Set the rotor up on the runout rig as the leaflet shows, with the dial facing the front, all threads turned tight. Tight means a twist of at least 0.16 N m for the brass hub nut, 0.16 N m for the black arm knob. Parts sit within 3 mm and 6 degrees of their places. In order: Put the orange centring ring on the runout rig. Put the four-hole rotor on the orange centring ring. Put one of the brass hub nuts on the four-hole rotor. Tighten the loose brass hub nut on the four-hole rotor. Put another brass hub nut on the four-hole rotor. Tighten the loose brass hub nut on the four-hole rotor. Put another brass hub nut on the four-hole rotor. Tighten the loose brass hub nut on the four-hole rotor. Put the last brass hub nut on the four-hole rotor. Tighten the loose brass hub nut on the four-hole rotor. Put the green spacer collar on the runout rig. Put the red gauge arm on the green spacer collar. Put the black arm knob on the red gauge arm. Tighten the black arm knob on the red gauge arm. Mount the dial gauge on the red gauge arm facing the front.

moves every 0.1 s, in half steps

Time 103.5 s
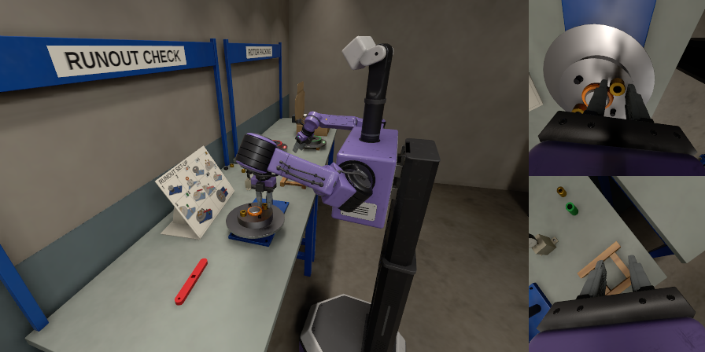C526 R543631604467587537574499567041e644596587 L494647483500600500596500473033e492559406

L501500498499370502500
L500500500500370500500
L500500500502370501500
L500500500502370501500
L500498500500370500500
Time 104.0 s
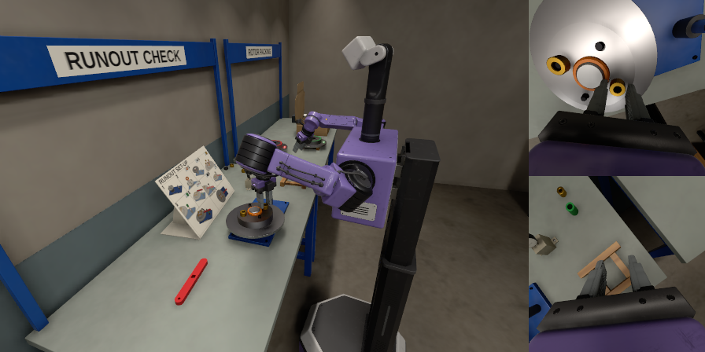C526 R543631604467587537574499567041e644596587 L494647483500600500572500570033e492559406

L500498500500370500500
L500498500500368500500
L500500500500368500500
L500500500500370500500
L500500500500370500500
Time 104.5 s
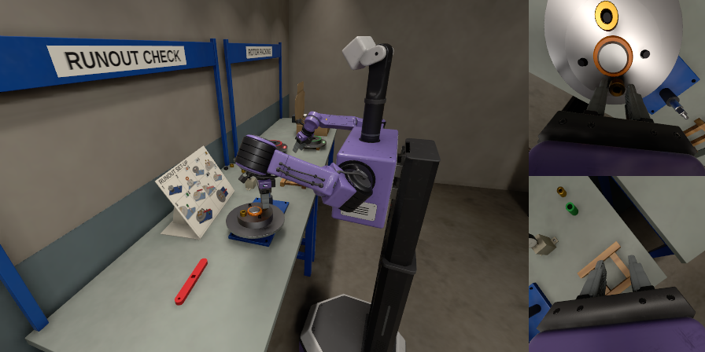C526 R543631604467587537574499567041e644596587 L494647483500600500476500597033e492560405

L500500500500370500500
L501500498498370499500e503496503
L501500498498370499500
L500500500500376500500
L500500500500416500500
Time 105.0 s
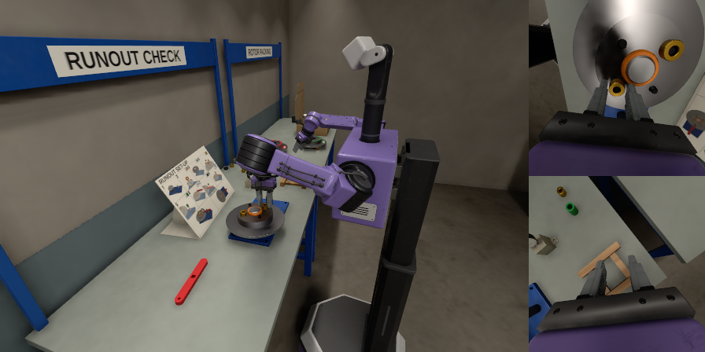C526 R543631604467587537574499567041e644596587 L494647483500600500405500531033e492559406

L500500500500460500500
hold
hold
hold
L500500500500508500484
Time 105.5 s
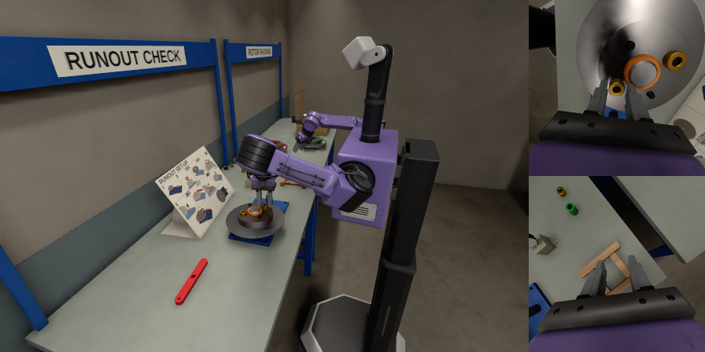C526 R543631604467587537574499567041e644596587 L494647483500600500403500522032e492559406

L500500500500522500500
L500500500500560500500
L500500500500598500500
L500500500500622500500
L500500500500630500500
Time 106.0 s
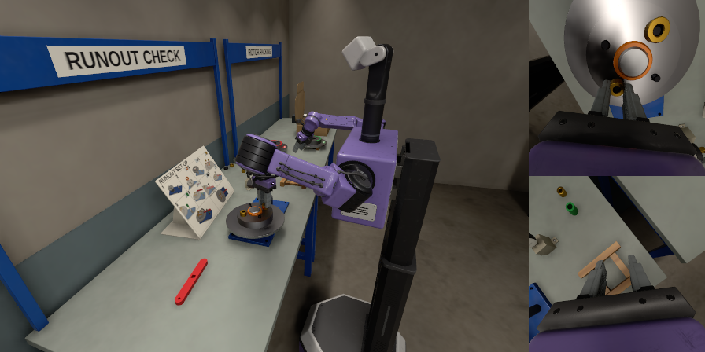C526 R543631604467587537574499567041e644596587 L494647483500600500435500576025e492559406

L500500500500630500500
L500500500500630500500
L501500498500630500500
L501500498500632500500
L500500497500632500500
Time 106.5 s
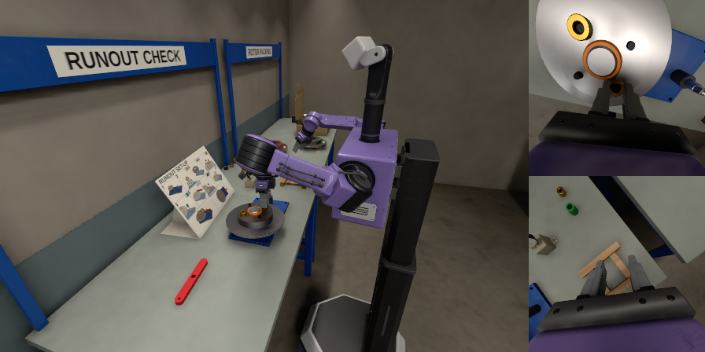C526 R543631604467587537574499567041e644596587 L494647483500600500533500594025e492559406

L500500497500630500500
L500500497500630500500
L500500497500630500500
L500500497500630500500
L500500497500630500500
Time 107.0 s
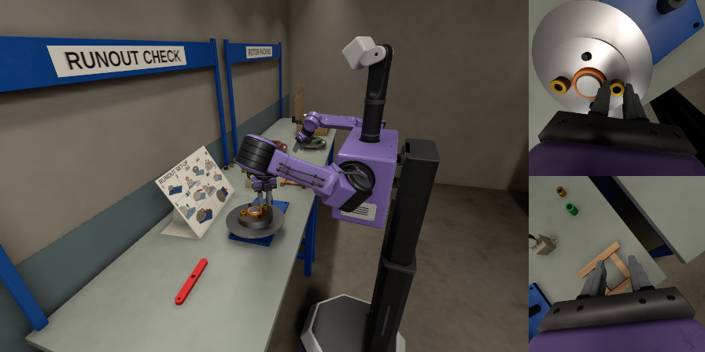C526 R543631604467587537574500567041e644596587 L495647483500600500598500520025e492560406

L500500497500630500500
L500500497500632500500
L500500497500632500500
L498500499500630500500
L498500499500630500500
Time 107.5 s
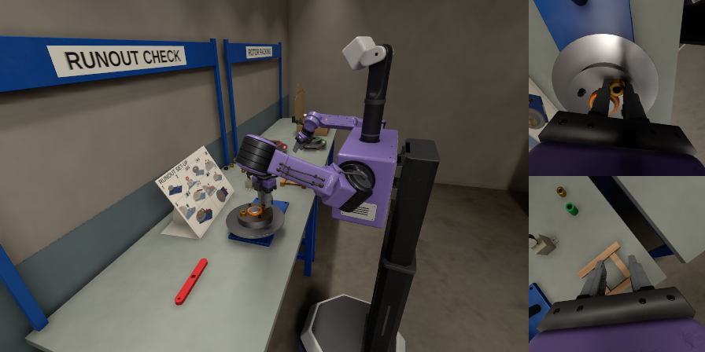C526 R543631604467587537574500567041e644596587 L495647483500600500566500425025e492560406

L498500499500630500500
L498500499500630500500e503492503
L498500499500630500500
L498500499499632502500
L498500499500632500500
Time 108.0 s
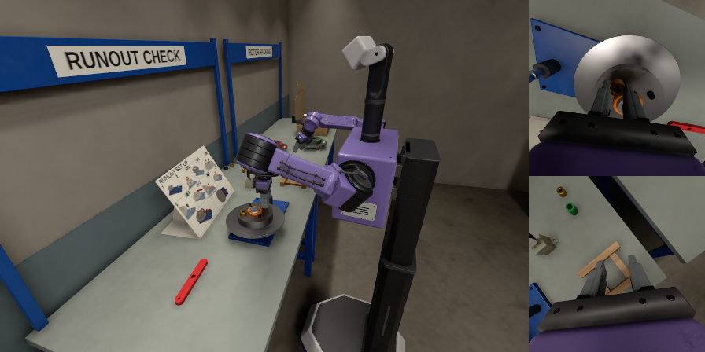C526 R543631604467587537574499567041e644596587 L495647483500600500468500405025e492559406

L498500499500630500500
L498500499500622500500
L498500499500584500500
L498500499500542500500
hold
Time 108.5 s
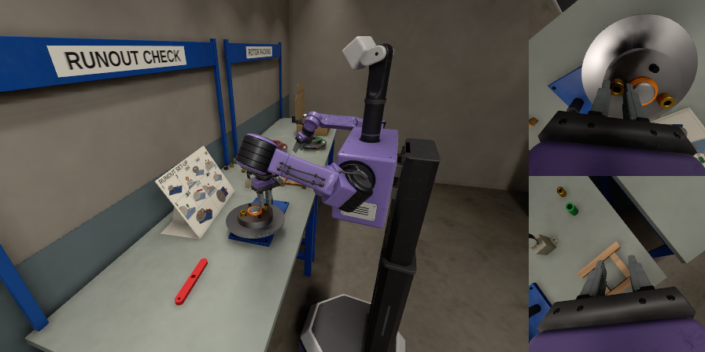C526 R543631604467587537574500567041e644596587 L495647483500600500415501447025e492559406

hold
hold
L498500499500490500510
L498500499500476500508
L500500500500440500500
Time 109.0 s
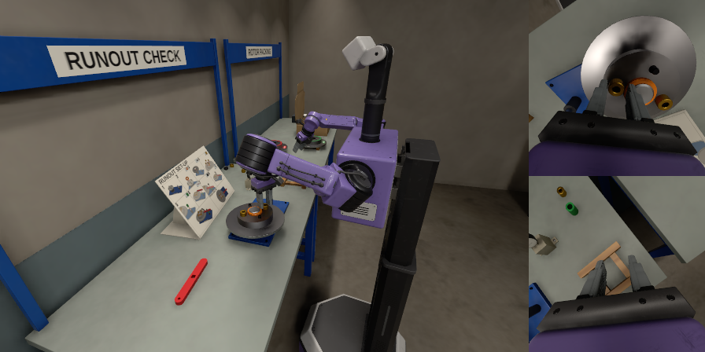C526 R543631604467587537574499567041e644596587 L494647483500600500421501439033e492559406

L500500500500404500500
L500500500500378500500
L500498500500370500500
L500498500500370500500
L500500500500370500500
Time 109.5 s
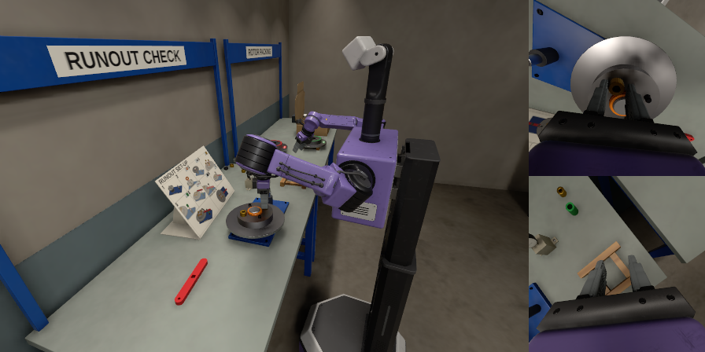C526 R543631604467587537574499567041e644596587 L494647483500600500505500400033e492559406

L500500500500370500500
L500500500500368500500e503494503
L500498500500368500500
L500500500499370502500
L501500498499370502500
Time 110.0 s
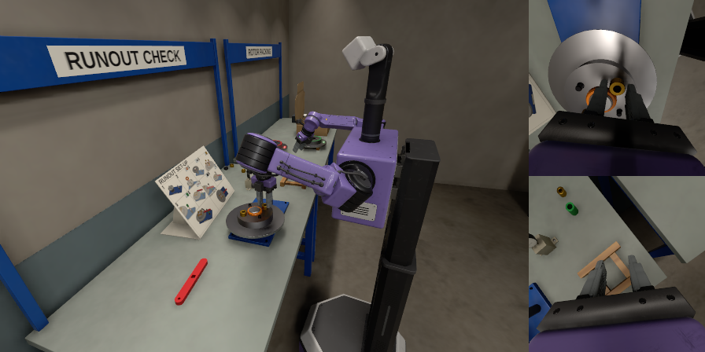C526 R543631604467587537574499567041e644596587 L494647483500600500589500454033e492559406

L501500498500370500500
L500500500502370501500
L500500500500370500500
L500500500500370500500
L500498500500370500500
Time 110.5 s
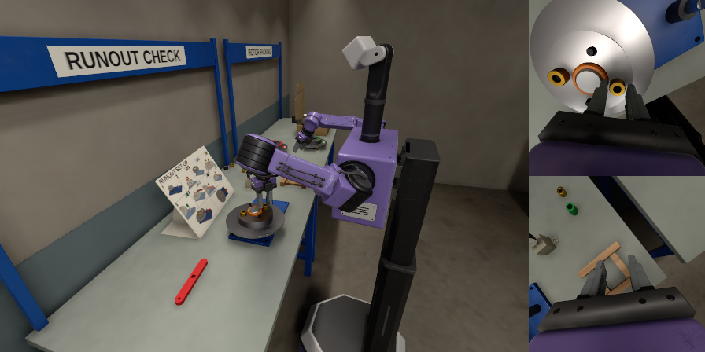C526 R543631604467587537574499567041e644596587 L494647483500600500585500553033e492559406

L500498500500370500500
L500500500500368500500
L501500498500368500500
L500500500499370502500
L500500500499370502500
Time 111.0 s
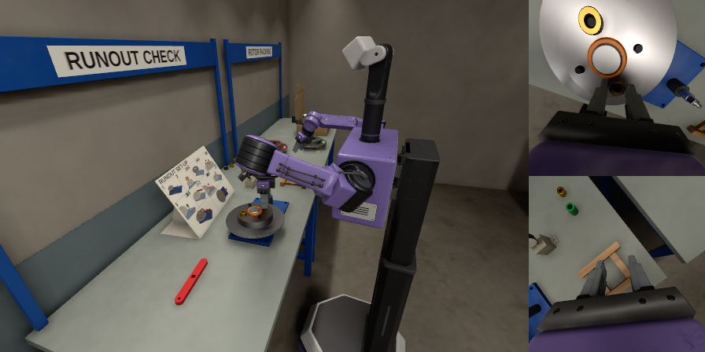C526 R543631604467587537574499567041e644596587 L494647483500600500497500600033e492560406

L500500500500370500500e503494503
L500500500500370500500
L501498498500370500500
L500500500500370500500
L500500500500376500500
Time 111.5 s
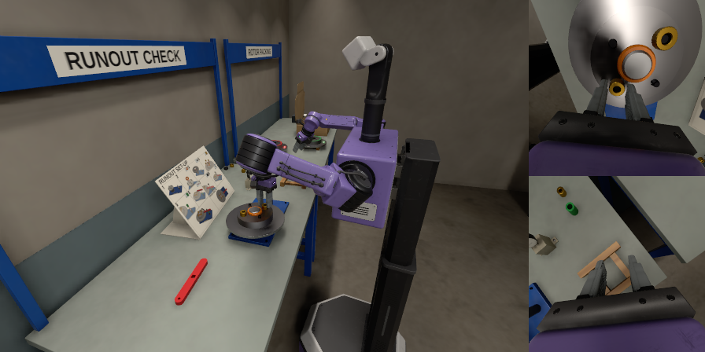C526 R543631604467587537574499567041e644596587 L494647483500600500412500548033e492559406

L500500500500416500500
L500500500500460500500
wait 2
L500500500500500500500
hold
L500500500500500500484
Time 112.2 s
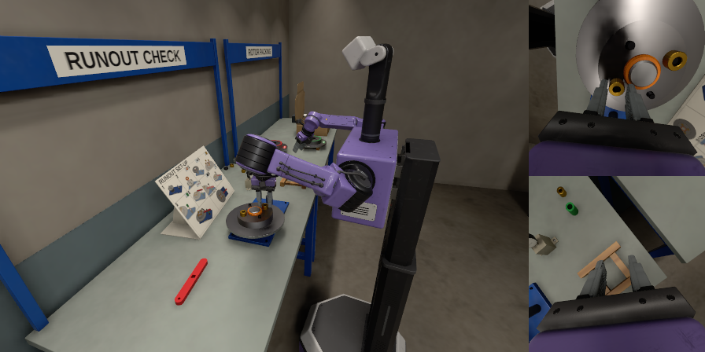C526 R543631604467587537574499567041e644596587 L494647483500600500402500522033e492559406

L500500500500506500500
L498500499500520500500
L498500499500558500500
L500500500500596500500
L500500500500620500490
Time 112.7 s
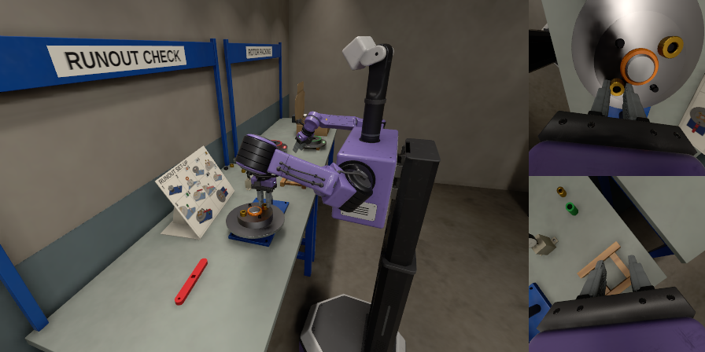C526 R543631604467587537574500567041e644596587 L495647483500600500414500551025e492559406

L500500500500628500500
L500500500500630500500
L500500500500630500500
L500500497500628500500
L500500497500628500500
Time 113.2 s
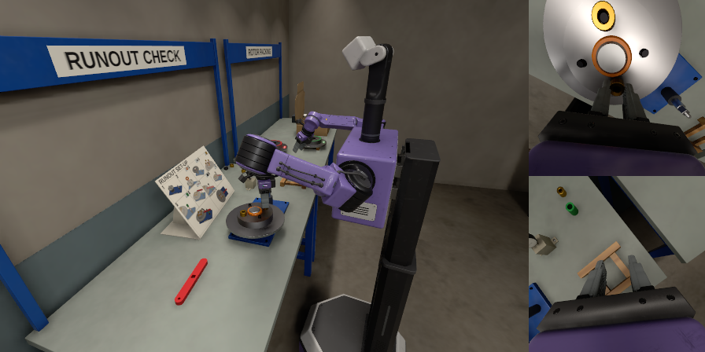C526 R543631604467587537574499567041e644596587 L494647483500600500500500600025e492559406

L500500497500630500500
L500500497500630500500
L500500497500630500500
L500500497500630500500
L500500497500630500500
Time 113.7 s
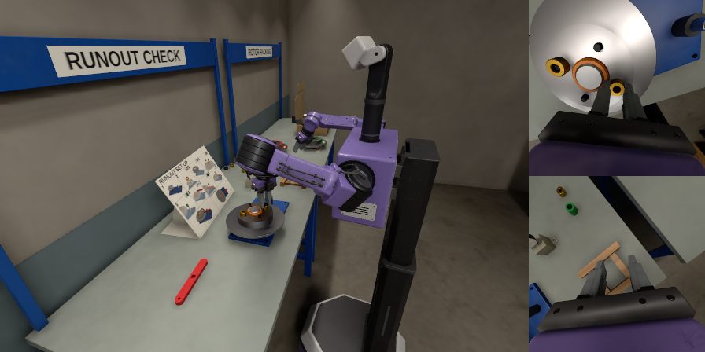C526 R543631604467587537574500567041e644596587 L494647483500600500586500551025e492560406

L500500497500628500500
L500500497500628500500
L500500497500628500500
L498500499500630500500
L498500499500630500500
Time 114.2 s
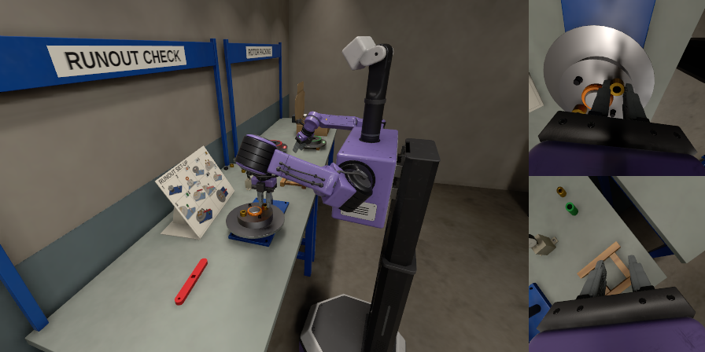C526 R543631604467587537574500567041e644596587 L495647483500600500588500453025e492560406

L498500499500630500500
L498500499500630500500
L498500499500630500500
L498500499500630500500
L498500499500632500490
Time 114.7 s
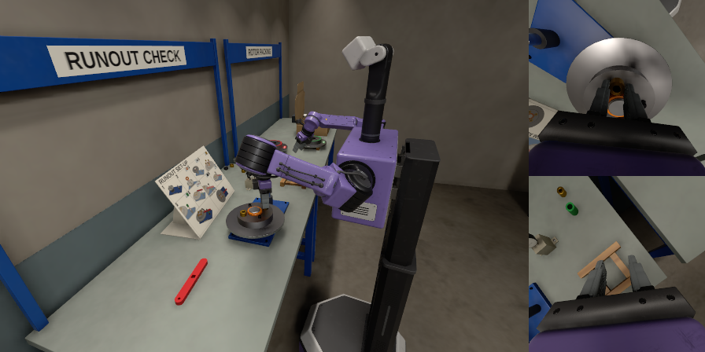C526 R543631604467587537574499567041e644596587 L494647483500600501506501400028e492560405

L501500498500626500500
L503500497500588500500
hold
L500500497
hold
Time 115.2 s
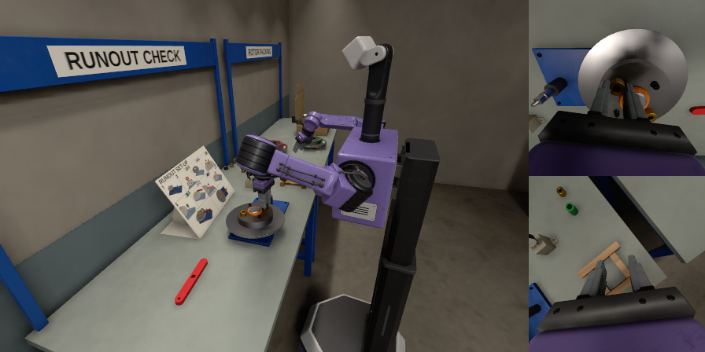C526 R543631604467587537574500567041e644596587 L495647483500600501450501413026e492560405

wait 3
L498500499499502502510
L498500499499502502507
hold
hold
R502504504500494494505 L500494500
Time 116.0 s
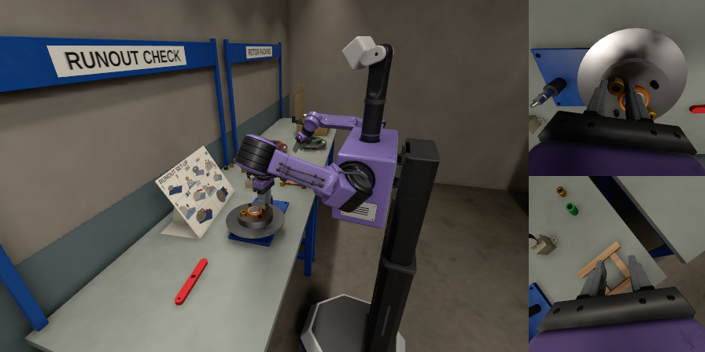C526 R543631604467587537574499567041e644596587 L494647483500600500450500414033e492560406

R504510514497482485500 L501484498
R507524532494472476500 L501474498
R510538556494466474500 L500470500e509482492
R513552577494464474500 L499476502500476500500e508484497
R515558590492464475500 L500484503500432500500e507488498
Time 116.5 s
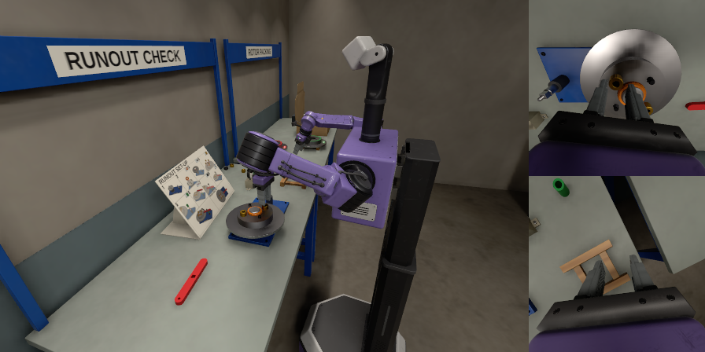C526 R544637613476593528558491581046e641594588 L494642483500600500453500412033e493557405

R517562594490464475500 L502492501500392500500
R516562595491464477500 L500494500500374500500
R517562597490462478500 L498496499500370500500
R517560597490462478500 L498496499500370500500
R517560594489462480500 L500496500500370500500
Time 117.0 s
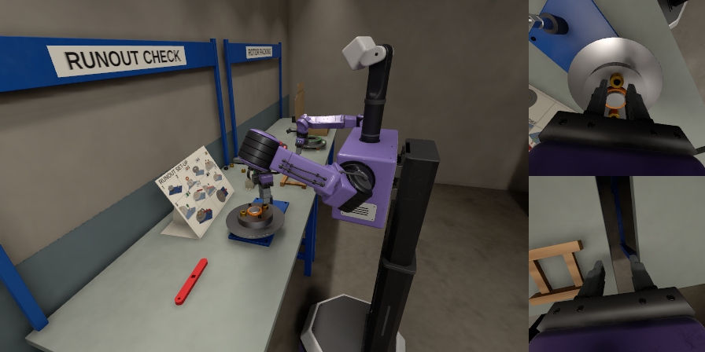C526 R548652635488598514529490595046e630591592 L494641483500600500543500410033e494556405

R514556588487462481500 L500496500500370500500
R513548574487462484500 L500496500502370501500
R510534553487462484500 L501496498502370501500
R506518529489470488500 L501496498500370500500e504490501
R502506513494482492500 L501496498500370500500
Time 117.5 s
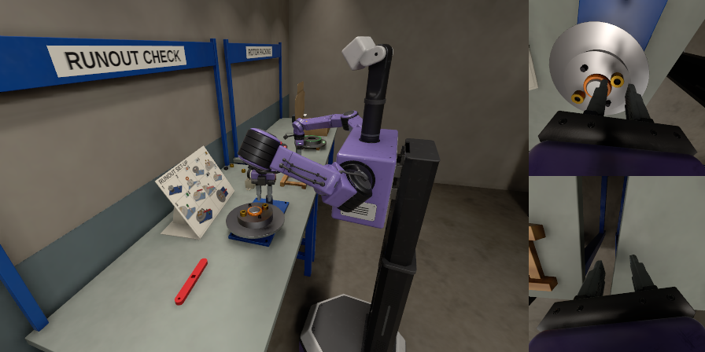C526 R551662650499600501499499600046e612588595 L494640483500600500600500492033e494555405

L495496493502388504507
R500500500 L489494482502420510500
L474494462504446514500
L460492436504458517500
L448490416506462518500
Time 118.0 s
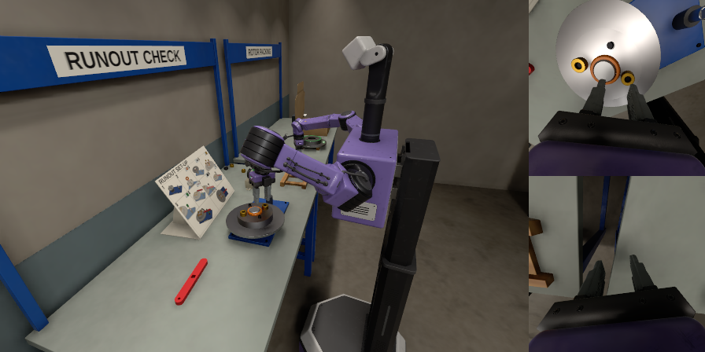C526 R551662651501600500496500600046e610588595 L490639477492600500584506553040e497553399

L442488402506462518500
L437488398506462518500
L436488397506462518500
L437488396507464519500
L437486396508464518500
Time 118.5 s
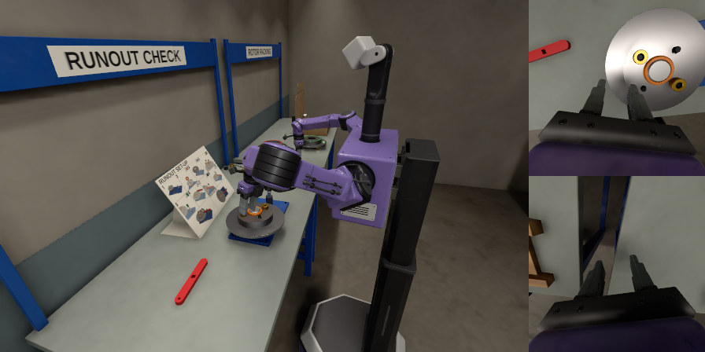C526 R551662651501600500496500600046e610588595 L476636454478598502563513577040e505557375

L437486396508464518500
L437488396510462516500e544596400
L436488397511464518500e544638403
L436488397513464519500e545672417
L437490398513464519500e548664441
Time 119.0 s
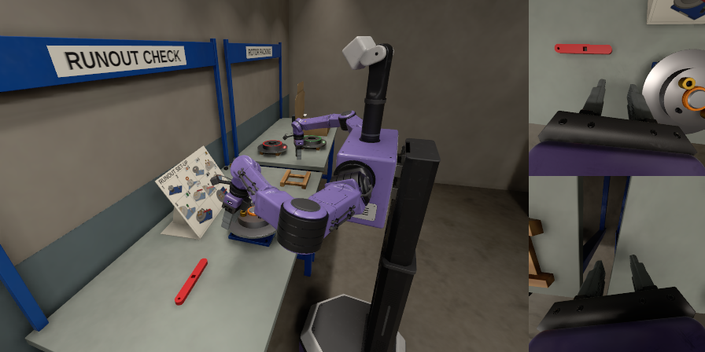C526 R551662651501600500497500600046e610588595 L462633431464593504537510592040e516582352

L441490399514462517500e554636465
L450492414514462517500e552596476
L463492436515464516500e541562486
L476494461512472513500e528540492
L487496481506484508500
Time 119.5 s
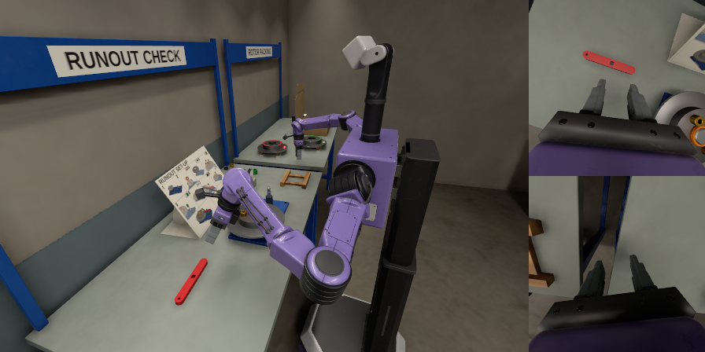C526 R551662651501600500497500600046e610588595 L452631414452588504509500600040e526605346

hold
hold
hold
B502500504
B510500516
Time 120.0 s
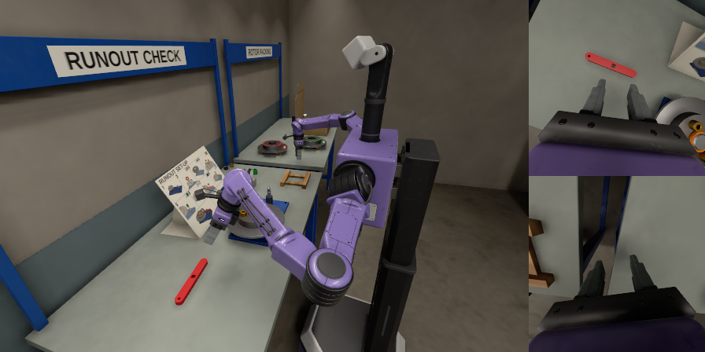C526 R550662651501600500496500600046e609588595 L451631413450587503506500600040e527605346

B520501534
R490502499 L494504498 B529501549
B536502558
R493502499 L495504496 B540502564
R497500497 L500500497500498500500 B540502566
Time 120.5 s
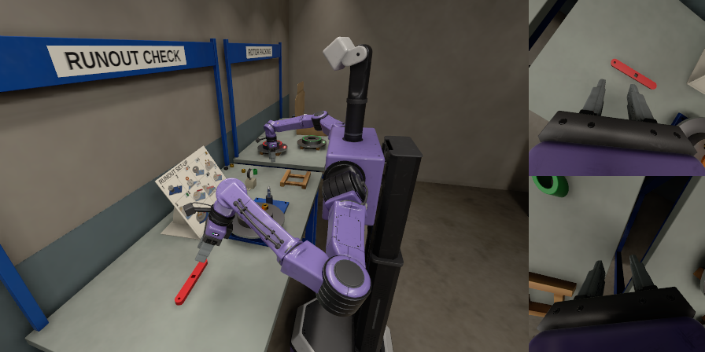C526 R500662644501600500478500597046e569588600 L447631391451587494488500599040e535606340

B536502561
B530501552
L503498500 B522501537
R506498502 B512500520
R507498504 L505496504
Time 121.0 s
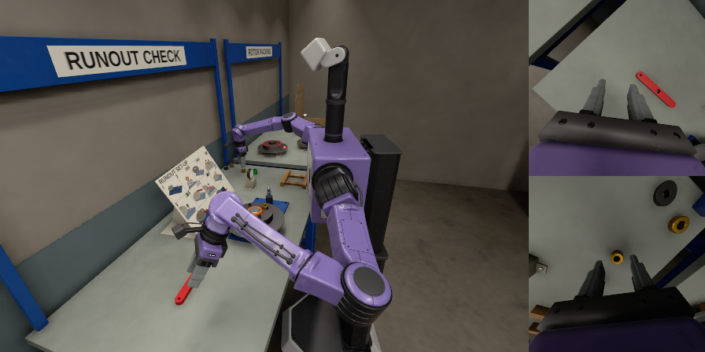C526 R457662630501600501462500593046e533588598 L447631372453587486471500596040e542605336

R510498506 L505496504
hold
L500500500500502500500
hold
hold
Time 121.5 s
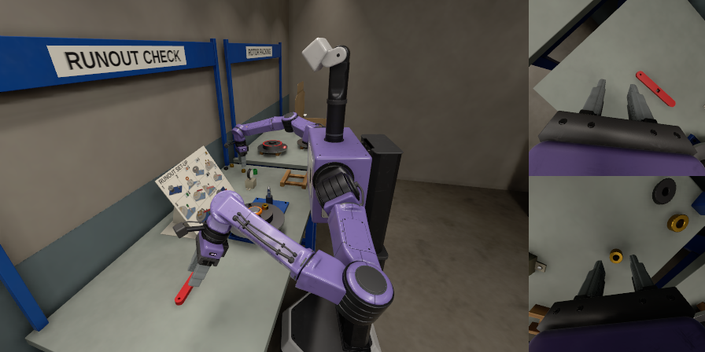C526 R459662630501600501462500593046e533588598 L447631372452587486472500596040e542605336

hold
hold
L500500500
hold
hold
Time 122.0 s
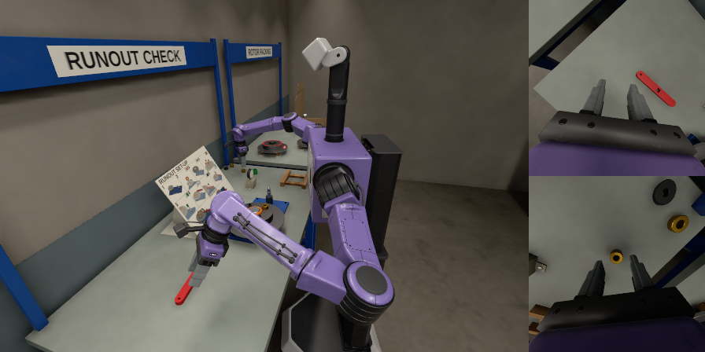C526 R459662630501600501462500592046e533588598 L448631372452587486472500596040e542605336

R500508500
R503520500
R503536500
R503546500
R503544500499500502500
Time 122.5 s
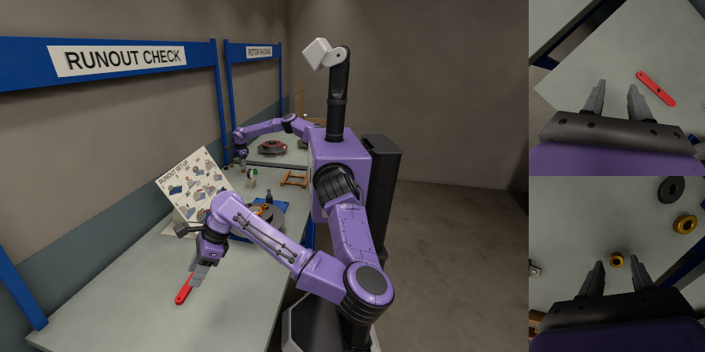C526 R459667630501600501462500593046e532590598 L448631372452587486472500596040e542605336

R503532500
R503518500
hold
hold
hold
